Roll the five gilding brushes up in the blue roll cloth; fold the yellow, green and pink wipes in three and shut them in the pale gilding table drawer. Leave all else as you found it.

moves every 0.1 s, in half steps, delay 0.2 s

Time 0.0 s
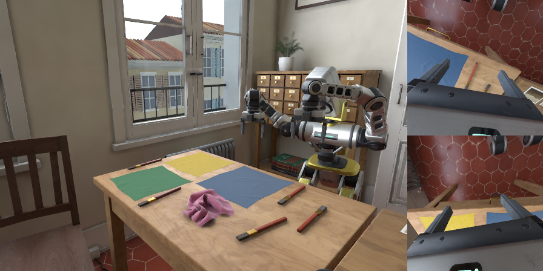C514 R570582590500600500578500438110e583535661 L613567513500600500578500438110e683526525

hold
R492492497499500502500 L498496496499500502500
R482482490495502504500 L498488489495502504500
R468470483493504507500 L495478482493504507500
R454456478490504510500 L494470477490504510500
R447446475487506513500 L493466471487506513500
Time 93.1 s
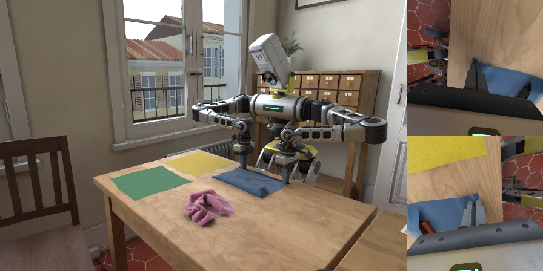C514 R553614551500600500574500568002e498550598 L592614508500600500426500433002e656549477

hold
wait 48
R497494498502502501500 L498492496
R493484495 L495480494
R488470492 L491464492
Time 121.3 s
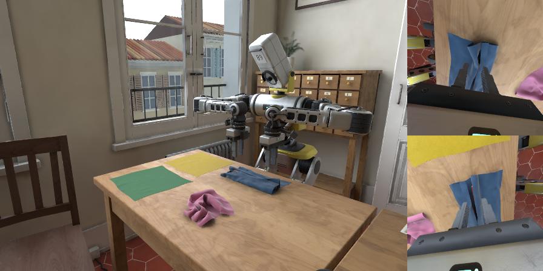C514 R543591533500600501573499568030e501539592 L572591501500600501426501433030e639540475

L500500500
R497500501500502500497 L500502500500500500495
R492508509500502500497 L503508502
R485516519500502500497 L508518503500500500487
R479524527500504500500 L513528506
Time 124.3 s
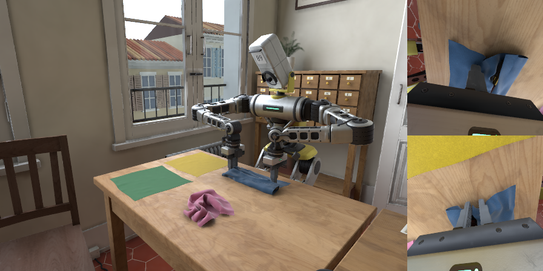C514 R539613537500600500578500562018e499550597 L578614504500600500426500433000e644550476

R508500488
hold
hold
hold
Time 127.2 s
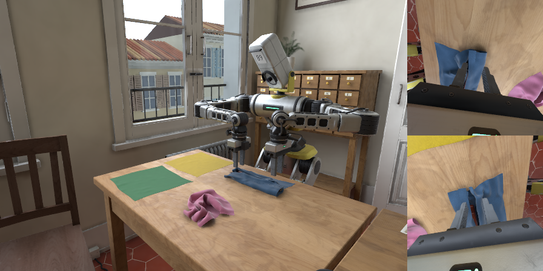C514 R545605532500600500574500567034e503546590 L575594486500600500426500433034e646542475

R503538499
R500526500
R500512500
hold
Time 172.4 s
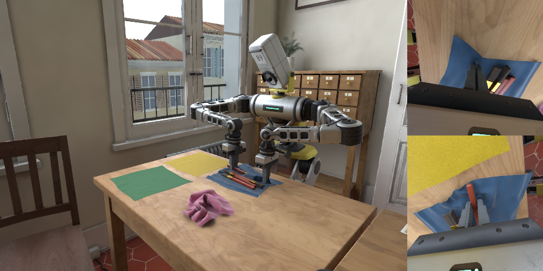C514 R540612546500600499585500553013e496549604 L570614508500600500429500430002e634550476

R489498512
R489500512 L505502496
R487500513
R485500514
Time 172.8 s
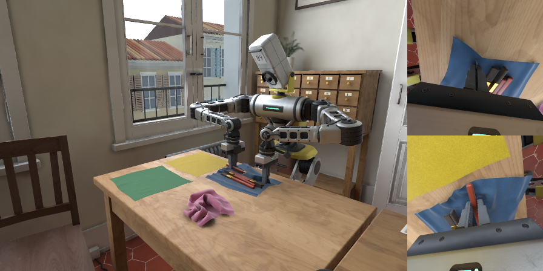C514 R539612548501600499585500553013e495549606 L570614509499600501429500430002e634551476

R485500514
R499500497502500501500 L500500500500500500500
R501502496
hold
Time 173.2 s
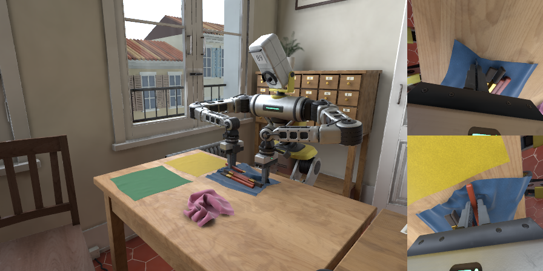C514 R538611549502600498585500553013e495549607 L569613509499600501429500430002e634551476

R497500501
hold
hold
hold
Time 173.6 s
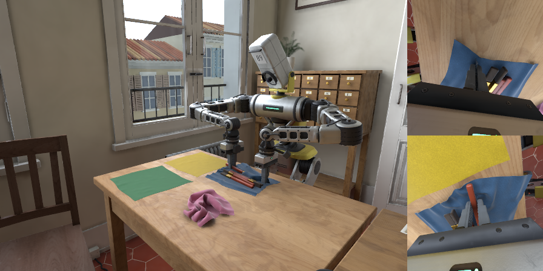C514 R538612548501600499585499553013e495549607 L569613509499600501429500430002e634551476

hold
hold
hold
hold
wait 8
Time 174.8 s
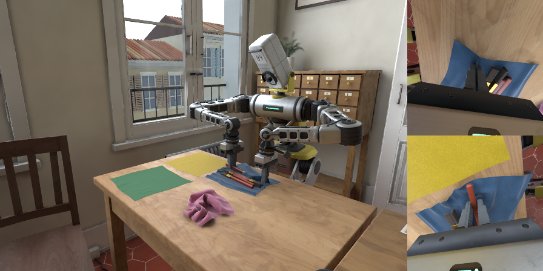C514 R538612548501600499585499553013e495549607 L569613509499600501429500430002e634551476

hold
hold
hold
hold
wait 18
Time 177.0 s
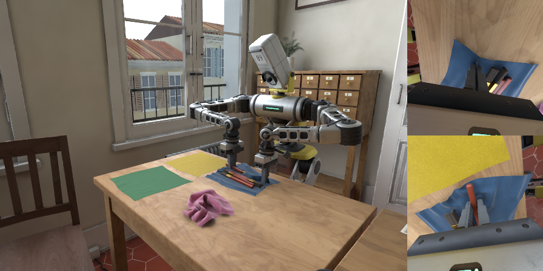C514 R538612548501600499585499553013e495549607 L569613509499600501429500430002e634551476

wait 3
R495500504501500503500
R493500507
R490500510
R489500512503500502500
R488500514
R487500515
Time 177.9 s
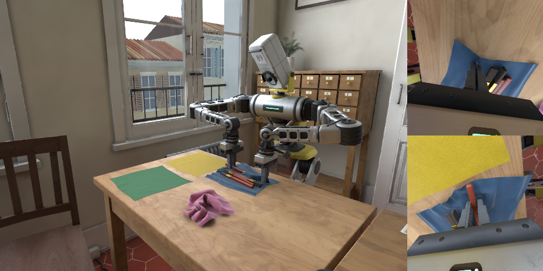C514 R538611549501600498585500553013e495549608 L569613510498600502428500430002e634551476

R486500517
R486500517 L508502491
R483500518
R482500519
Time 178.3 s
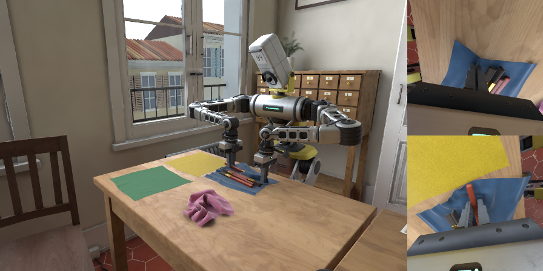C514 R537611551502600498584500553013e494549610 L568613510497600503428500430002e634551476

R481500521
R483500518
R485500519
R486500517
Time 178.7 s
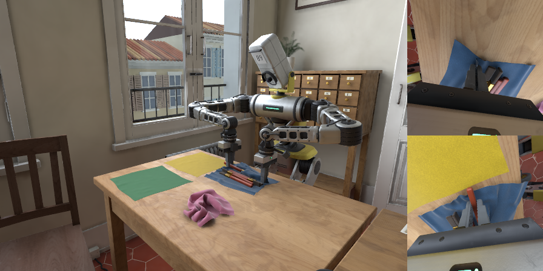C514 R535611553501600498584500554012e493549613 L569613510497600502428500430002e634551476

R487502515
R487502515
R487500515
R487500515
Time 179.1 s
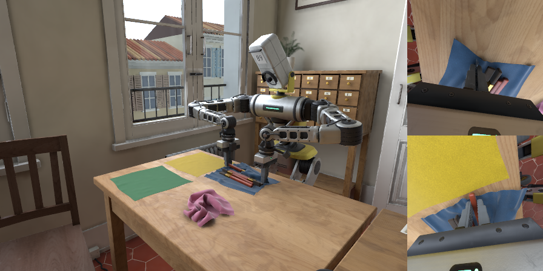C514 R534611555501600499584500555012e493548615 L569613510498600502428500430002e634551476

R485502514
R487502515
R487500515
R487500515
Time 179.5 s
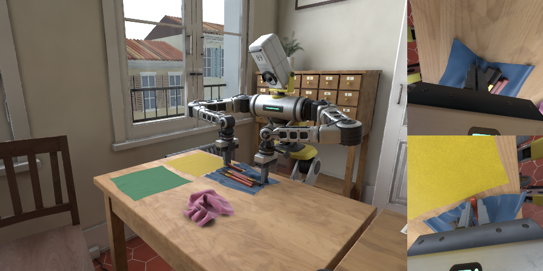C514 R533611557501600499584500555012e492548618 L569613510498600502428500430002e634551476

R486502517
R486502517
R488500514
R487500515
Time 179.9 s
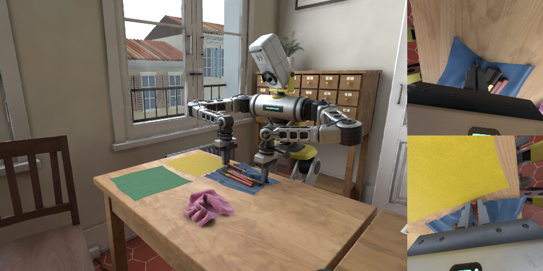C514 R531611560501600499584500554011e492548621 L569613510498600502428500430002e634551476

R489502516
R492502512
hold
hold
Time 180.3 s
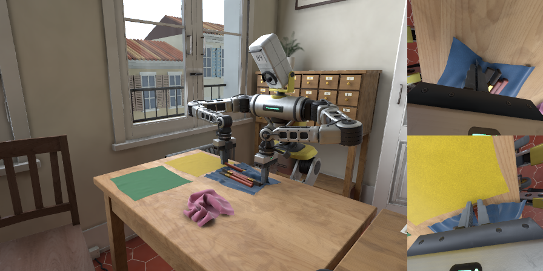C514 R530611561501600499584500554011e491548623 L569613510498600502428500430002e634551476

hold
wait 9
R497502501
R501504496
R503506492
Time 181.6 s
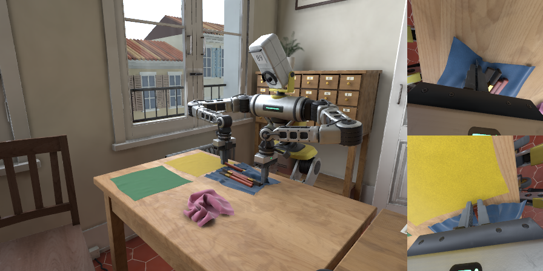C514 R530611561501600499584500554011e491548622 L569613510498600502428500430002e634551476

R503508492502502501512
R502506497
hold
hold
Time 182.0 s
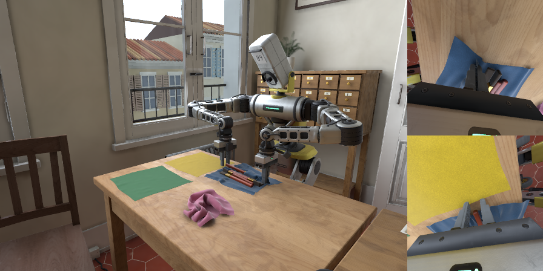C514 R531612560500600500585500553023e492549620 L570613509499600501429500430002e634551476

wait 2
R502498497500500500503
R511490481
R520482463
R526478455e509488448
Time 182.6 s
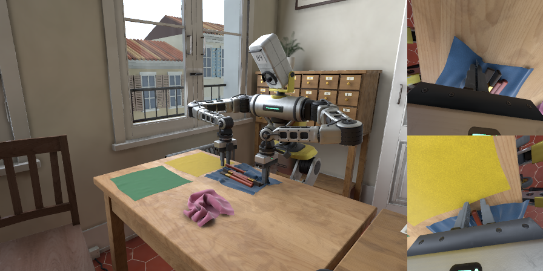C514 R531612559500600500585500553026e492549618 L570613509499600501429500430002e634551476

R529480454e512488447
R528484456e515488447
R524490461
R513494477
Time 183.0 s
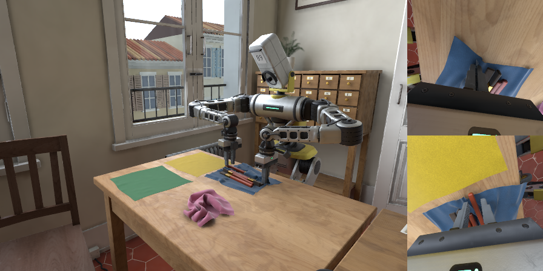C514 R537607549500600500585500553026e495546606 L570613509499600501429500430002e634550476

hold
hold
R500502500
hold
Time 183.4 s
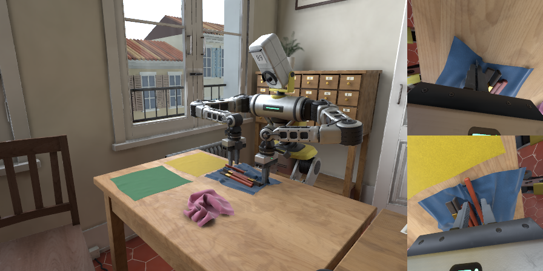C514 R540606545500600500585500553026e496546603 L570613509499600501429500430002e634551476

hold
R492502509500490500497
R483508518500482500495
R481520521500482500500
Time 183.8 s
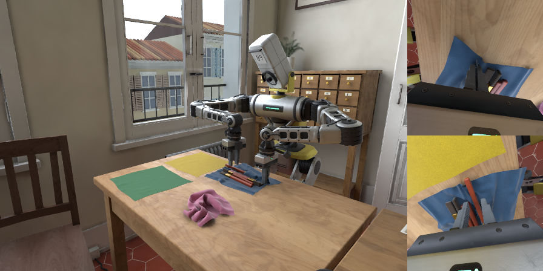C514 R540606545500600500584500554026e496546603 L570613509499600501429500430002e634551476

R483530518500488500500
R492522509500494500500
hold
hold
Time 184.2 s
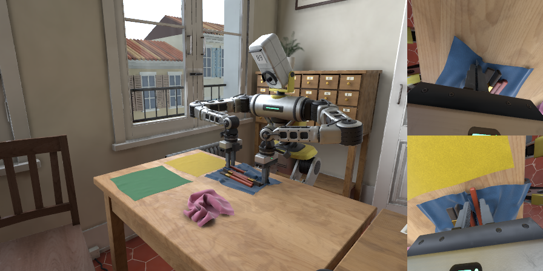C514 R536611549500600500578500563021e494548608 L570613509499600501429500430002e634551476

hold
hold
R500500500500500500489
hold
hold
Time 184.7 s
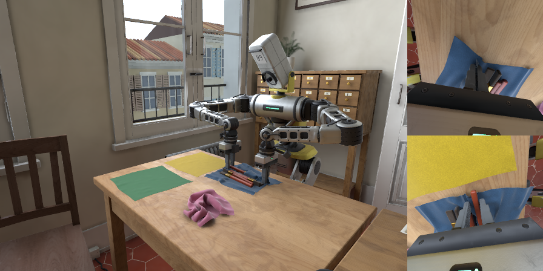C514 R536611549500600500578500563021e494548608 L570613509499600501429500430002e634551476

hold
R500500500500500500494
R500500500500500500494
R500500500500500500494
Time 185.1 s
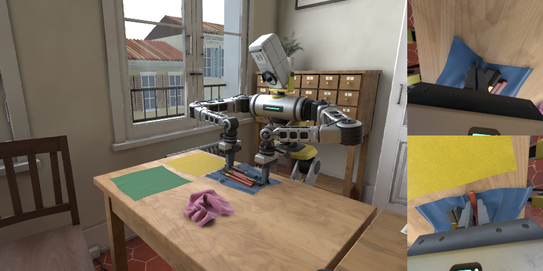C514 R536611549500600500578500563012e494548608 L570613509499600501429500430002e634551476

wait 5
R500496500
R500492500
R500488500
R500488500
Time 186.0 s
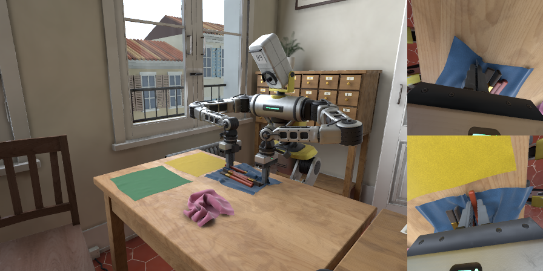C514 R536611549500600500578500563011e494548608 L570613509499600501429500430002e634551476

R500488500
R498490499498498499500
R496494495498494499500
R494496491498490499500
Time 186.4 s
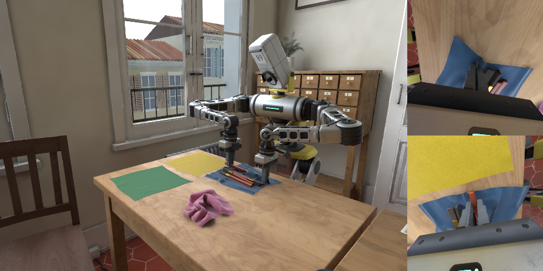C514 R536608549500600500577500564011e494547608 L570613509499600501429500430002e634551476

R494498491500486500500
R492500490500486500500
R492500490500488500500
R494500491498488499500
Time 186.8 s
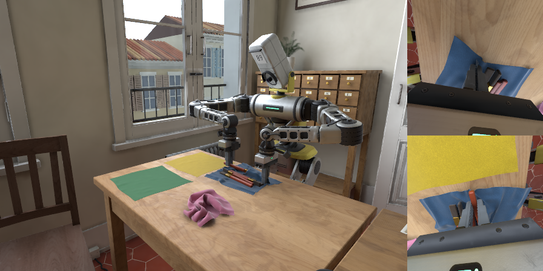C514 R534608547500600500571500570011e495547607 L570613509499600501429500430002e634551476

R494500491500486500500
R494500491500486500500
R494500491500486500500
R494500491500486500500
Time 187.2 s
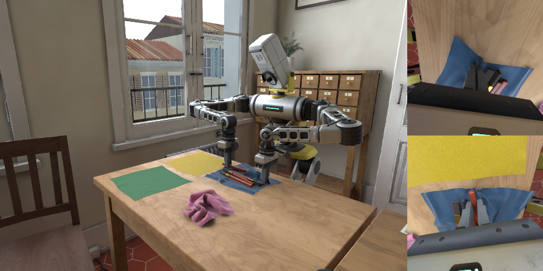C514 R533608545500600500564500577011e495547606 L570613509499600501429500430002e634551476

R496500492500486500500
R497498491500486500500
R497498491500486500500
R497500491500486500500
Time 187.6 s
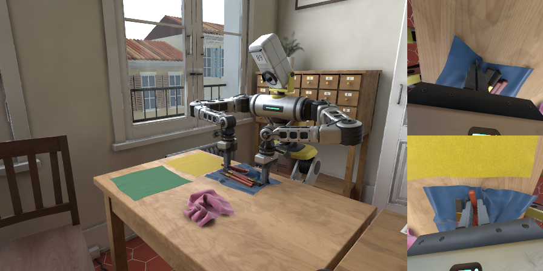C514 R532608543500600500557500582011e495546605 L570613509499600501429500430002e634551476

R494500491498486499500
R495500489498486499500
R497500491500488500500
R498500489500488500500
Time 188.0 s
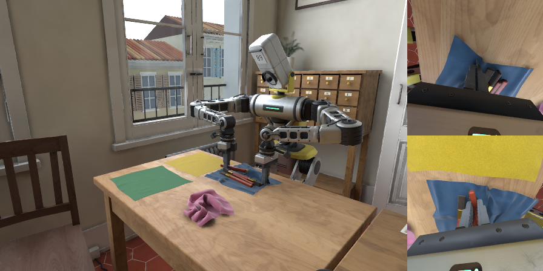C514 R531608541500600499548501588011e496546604 L570613509499600501429500430002e634551476

R495500489500486500500
R495500489500486500500
R497500491500488500500
R497500491501486498500
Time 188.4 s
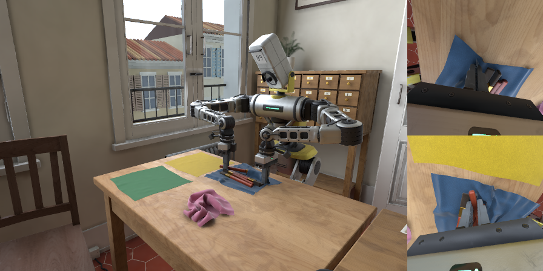C514 R530608538500600500539500592011e496547602 L570613509499600501429500430002e634551476

R495500489499486497500
R497500491498486499500
R498500492500484500500
R498500489500484500500
